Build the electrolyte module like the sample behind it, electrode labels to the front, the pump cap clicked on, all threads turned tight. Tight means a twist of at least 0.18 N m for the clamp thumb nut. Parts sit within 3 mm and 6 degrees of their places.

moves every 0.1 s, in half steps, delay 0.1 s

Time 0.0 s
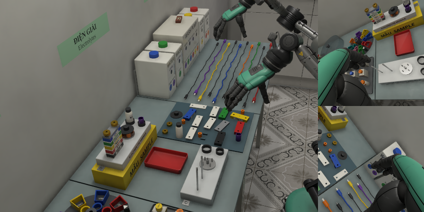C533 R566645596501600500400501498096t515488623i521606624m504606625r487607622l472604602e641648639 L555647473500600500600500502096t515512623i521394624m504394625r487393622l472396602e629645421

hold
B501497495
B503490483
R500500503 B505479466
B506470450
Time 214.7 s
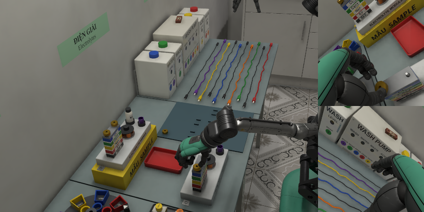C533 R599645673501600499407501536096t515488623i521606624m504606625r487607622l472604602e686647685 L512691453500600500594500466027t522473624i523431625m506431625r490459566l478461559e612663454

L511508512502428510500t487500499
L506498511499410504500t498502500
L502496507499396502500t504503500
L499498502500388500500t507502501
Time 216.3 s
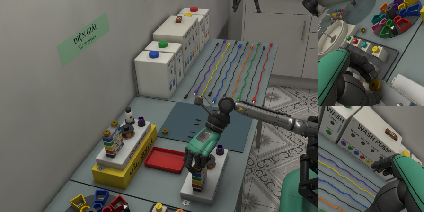C533 R599645673501600499407501536096t515488623i521606624m504606625r487607622l472604602e687647685 L513693454496600496579506561022t515475624i523437625m506438626r490459566l478461559e617664451

Lt500499500i500505500m500499500
Lt501498500i500501500m500502499
Lt502486497i499505498m499509497r500500499l501500499
Lt502477493i498510496m499512495r500500497l501500497
Lt502480494i499509496m499509496
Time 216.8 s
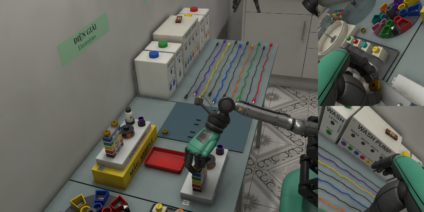C533 R599645673501600499407501536096t515488623i521606624m504606625r487607622l472604602e686647685 L513693454496600496579506561019t515474624i524439625m506439625r490459565l479461559e616664451

L502498501500504500500t502478493i498510496m500510496r500500497l501500497
L501498498500522500500r500500497l501500498
L501498498501540498500t501478493i498511496l500500498
L501498498501550498500t500476492i498512496m500511495r500500497l500500498
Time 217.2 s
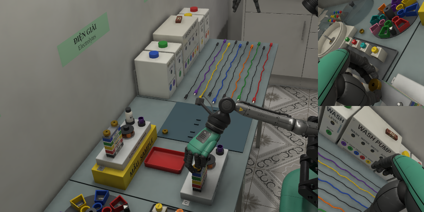C533 R599645673501600499407501536096t515488623i521606624m504606625r487607622l472604602e686647685 L513693454496600497585505553018t517473624i523439625m506440625r490460561l479461555e619664449

L501500498500552500500t499473490i498514495m499513494l500500498
L501500498502552501500t500471489i498515494m499513494r500499497l500499498
L500498500502548501500t499471489i498516494l500499498
L500498500500530500500r500499498
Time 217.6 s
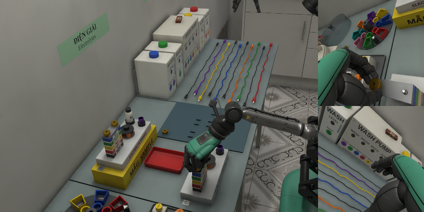C533 R599645673501600499407501536096t515488623i521606624m504606625r487607622l472604602e686647685 L514693454496600499597505524016t518471624i524439625m505441625r490460559l479460553e621665448

L500498500499512502500t495472489l500499499
hold
Lt493472489m501510495r499499499l500499499
L500498500500504500500
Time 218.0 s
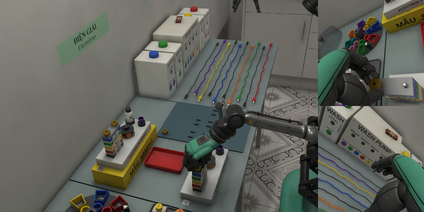C533 R599645673501600499407501536096t515488623i521606624m504606625r487607622l472604602e686647685 L514693454495600499599505511015t520471624i524439625m505443624r490459557l478459551e622665447

L500498500500520500500
L500498503500532500500
L500498503500526500500t491472488m499509495r500499499
hold
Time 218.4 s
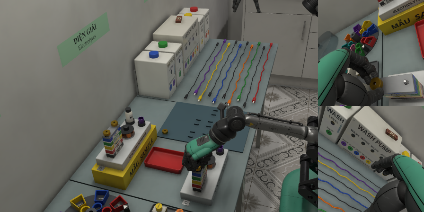C533 R599645673501600499407501536096t515488623i521606624m504606625r487607622l472604602e686647685 L514693453495600500600505500016t521471624i524438625m506443624r490458556l478459551e622665447

hold
Lt488472489i497518493
Lt492480493i498513495m500506497
L500496503t497494499i499504499m500502499
L500494503t500501500i500499500m500499500
Lt500501500i500499500m500498500
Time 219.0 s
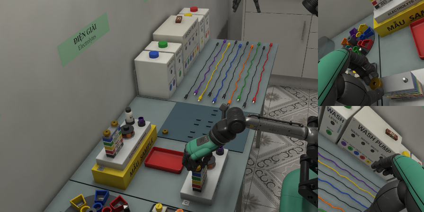C533 R599645673501600499407501536096t515488623i521606624m504606625r487607622l472604602e686647685 L513693453495600500600505496016t522472624i524437626m505443624r490457556l478459551e622665448

L500492503t499501500i500498500m500498500
L500478506500502500500t499502500i500498500m500498500
L498466511500504500500t498505500i500493500m500491500r500501502l500501501
L495468524498508499500t496506500i500493500m501488500r500501504l500501503
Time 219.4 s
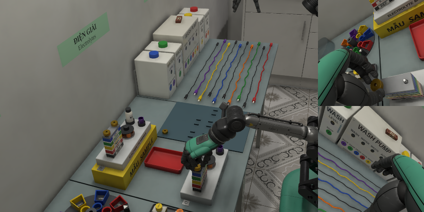C533 R599645673501600499407501536096t515488623i521606624m504606625r487607622l472604602e687647685 L513691454495600500600505495021t522474624i524435626m505440625r490457556l478459551e621664448

L489480540497512500500t495503500l501502506
L482498566494518500500t496501500r500501506
L475514592493524499500m501499501l500500502
L469528611493530499500t498500501r500500503l500500502
